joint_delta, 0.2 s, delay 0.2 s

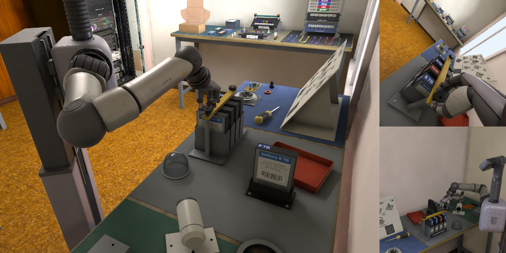R joints 154 92 39 130 -82 -64 -1, 397 -208 183, 0 0 -100, 76 65 0, 21, tips 13 22 104, 20 54 105, 5 56 105, -8 34 53. Torso joints 783. Base. Camera 218 -936 554, 15 85 -50, 98 -19 -3

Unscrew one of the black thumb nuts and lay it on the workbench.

R497481494463586505361484t500511497i499492498m500492498r500500497 B500500500
